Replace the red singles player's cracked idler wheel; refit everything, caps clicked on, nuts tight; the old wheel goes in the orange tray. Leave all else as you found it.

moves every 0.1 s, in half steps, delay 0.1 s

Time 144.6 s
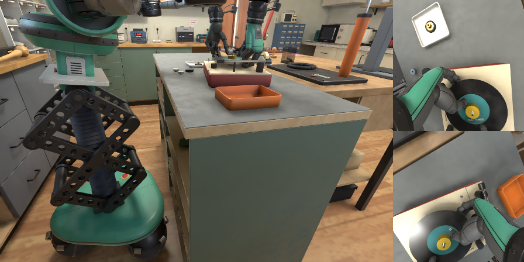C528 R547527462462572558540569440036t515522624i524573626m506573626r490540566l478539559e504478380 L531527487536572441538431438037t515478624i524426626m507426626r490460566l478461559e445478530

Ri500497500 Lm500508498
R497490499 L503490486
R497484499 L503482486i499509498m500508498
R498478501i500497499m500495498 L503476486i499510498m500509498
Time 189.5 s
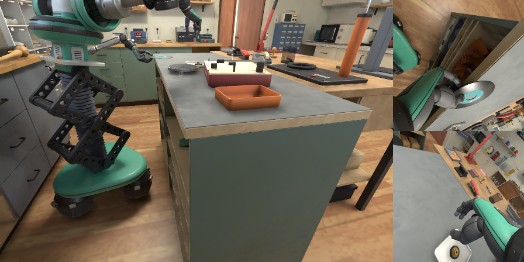C528 R493509573500600500572500569035t515522624i524572625m506572625r490540566l479539559e470474470 L417548635599505490505400500012t514467624i524441625m506440625r490458558l478459552e298540600

Lt500508500m500491500
Lr500500503l500500503
Lt501501500i500498500r500500502l500500502
Li500499500r500500502
hold
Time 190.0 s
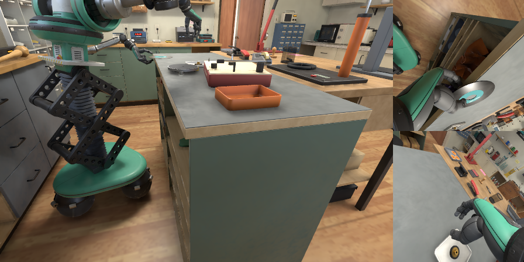C528 R493509573500600500572500569035t515522624i524572625m506572625r490540566l479539559e470474470 L417548635599505490505400500034t515478624i524428625m506428625r490459564l478460558e298540600

Lr500500502l501500501
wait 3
L490500500
L475500502
L463500503
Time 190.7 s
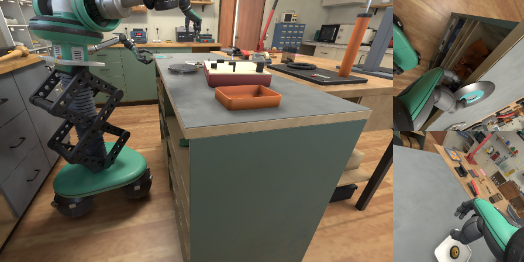C528 R493509573500600500572500569035t515522624i524572625m506572625r490540566l479539559e470474470 L414549635599505490505400500035t515478624i524428625m506428625r490459566l479461559e296539600

L459498504
L459494504501502502500
L457488505501504504500
L465468505502514513500
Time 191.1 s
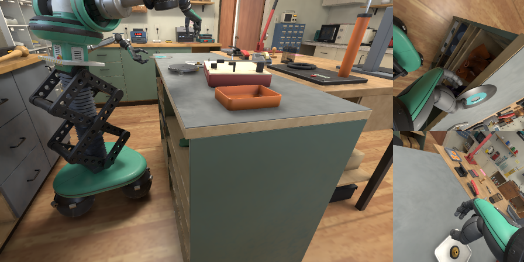C528 R493509573500600500572500569035t515522624i524572625m506572625r490540566l479539559e470474470 L406548636599507489507400499035t515478624i524428625m506428625r490459566l479461559e289538599

L478440507504526527500
L490418510508534536500
L494412509511538541500
L490416510515542540500
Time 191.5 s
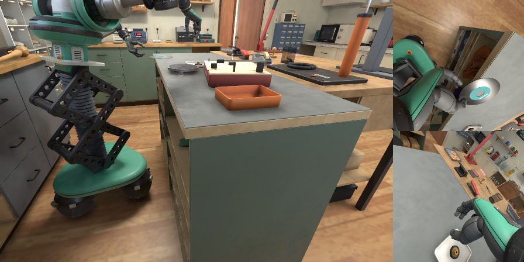C528 R493509573500600500572500569035t515522624i524572625m506572625r490540566l479539559e470474470 L402536637593526473525403493035t515478624i524428625m506428625r490459566l479461559e293530609

L486426512518546541500e566420564
L482444517521550539500e549408558
L479462522524550535500e531400549
L475472524527550532500e516402538
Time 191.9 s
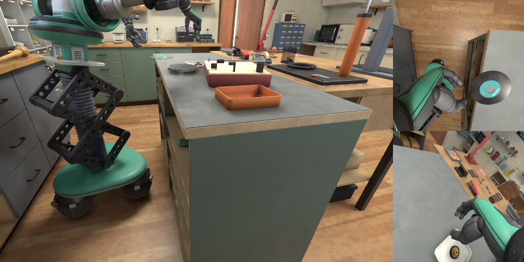C528 R493509573500600500572500569035t515522624i524572625m506572625r490540566l479539559e470474470 L397524639564558449545418464035t515478624i524428625m506428625r490459566l479461559e306509624

L474476522528550530500e512408528
L472478519531550527500e506416520
L474478518534550525500e499422513
L474476518538550520500e488424508
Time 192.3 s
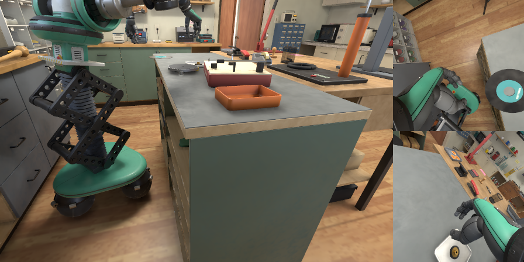C528 R493509573500600500572500569035t515522624i524572625m506572625r490540566l479539559e470474470 L392520643535577446542436436035t515478624i524428625m506428625r490459566l479461559e308495628

L472478516537550516500e478430503
L471480515538550513500e473452499
L471482515541550511500e466474496
L470482513541550506500e459488494
